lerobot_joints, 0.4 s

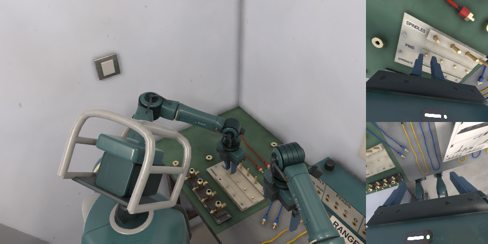R joints 99 22 -74 98 -78 108 -101, 413 -51 267, 0 0 -100, 0 -100 0, 110. L joints 96 58 -111 97 -89 74 -125, 468 320 47, 0 0 -100, 29 -96 0, 20. Torso joints 350. Base. Camera -5 -517 1096, 26 73 -64, 92 -39 -8
{"right_j1.pos": 99.5, "right_j2.pos": 21.8, "right_j3.pos": -74.0, "right_j4.pos": 97.8, "right_j5.pos": -78.1, "right_j6.pos": 107.9, "right_j7.pos": -100.9, "right_grip.pos": 100, "left_j1.pos": 95.9, "left_j2.pos": 58.3, "left_j3.pos": -110.6, "left_j4.pos": 97.2, "left_j5.pos": -88.7, "left_j6.pos": 74.1, "left_j7.pos": -124.9, "left_grip.pos": 18, "t1.pos": 350.1, "forward.pos": 0.0, "left.pos": 0.0, "turn_left.pos": 0.0}

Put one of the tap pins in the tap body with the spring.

{"right_j1.pos": 99.5, "right_j2.pos": 21.8, "right_j3.pos": -74.0, "right_j4.pos": 97.7, "right_j5.pos": -78.1, "right_j6.pos": 107.9, "right_j7.pos": -100.9, "right_grip.pos": 100, "left_j1.pos": 94.9, "left_j2.pos": 58.3, "left_j3.pos": -110.9, "left_j4.pos": 97.0, "left_j5.pos": -89.4, "left_j6.pos": 73.0, "left_j7.pos": -124.7, "left_grip.pos": 18, "t1.pos": 350.1, "forward.pos": 0.0, "left.pos": 0.0, "turn_left.pos": 0.0}
